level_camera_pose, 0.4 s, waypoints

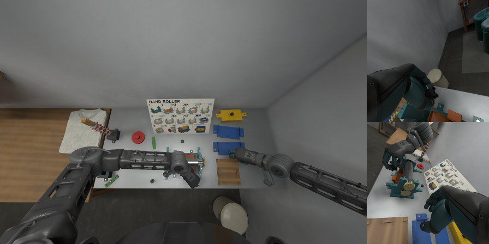R 293 719 59, -1 100 0, -84 -1 54, 33, tips 15 23 124, 24 70 125, 6 71 125, -10 41 66. L 37 780 -52, 0 100 0, -68 0 74, 20, tips 15 -28 124, 24 -63 125, 7 -64 125, -10 -42 56. Base. Head 0 69. Camera 1723, 0 93 36, 100 0 0
R573680265499600500416499554033t500500500i500500500m500500500r500500500 L509695237500600500432500574020t500500500i500500500m500500500r500500500 B500500500 E500500

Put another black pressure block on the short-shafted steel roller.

L516683247500600500405500530005t502487497i499508498m500507497r500501500
